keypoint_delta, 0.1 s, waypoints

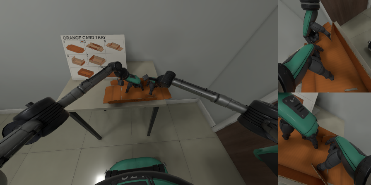R 70 476 431, -24 97 -2, -7 0 100, 58, tips 14 -3 124, 15 96 125, 6 44 75, -10 41 66, -22 39 60. L -22 478 426, -2 100 0, -97 -2 -22, 71, tips 15 12 123, 15 -103 124, 6 -43 75, -10 -40 66, -21 -39 60. Camera 491, 1 76 65, 100 -1 0

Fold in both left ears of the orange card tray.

R498510499503502505503502496t501502500i499500500m501500499r500500500l501500500 L500509502507498498476502493t500499501i501512503m500500500r500500500l500501500
